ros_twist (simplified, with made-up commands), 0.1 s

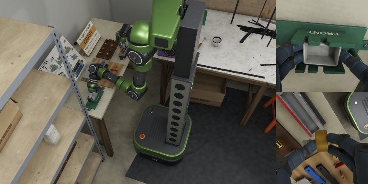R 437 -255 903, 1 0 -100, -87 49 -1, 15, tips 0 -16 145, 12 16 146, -12 16 146. L 489 196 829, 9 4 -99, -1 100 4, 52, tips 0 34 145, 12 -35 147, -12 -35 146. Base. Camera -238 1089 2369, 23 -54 -81, -94 -34 -4

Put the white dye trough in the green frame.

right_twist: {linear: {x: 0.000, y: 0.000, z: 0.000}, angular: {x: 0.00, y: 0.00, z: 0.00}}
right_gripper: {position: 0.000}
right_thumb: {thumb_x: 0.000, thumb_y: 0.000, thumb_z: 0.000}
right_index: {index_x: 0.000, index_y: 0.000, index_z: 0.000}
right_middle: {middle_x: 0.000, middle_y: 0.000, middle_z: 0.000}
left_twist: {linear: {x: -0.004, y: -0.004, z: -0.006}, angular: {x: 0.00, y: 0.00, z: 0.00}}
left_gripper: {position: 0.037}
left_thumb: {thumb_x: 0.000, thumb_y: 0.000, thumb_z: 0.000}
left_index: {index_x: 0.000, index_y: 0.000, index_z: 0.000}
left_middle: {middle_x: 0.000, middle_y: 0.000, middle_z: 0.000}
cmd_vel: {linear: {x: 0.000, y: 0.000}, angular: {z: 0.00}}
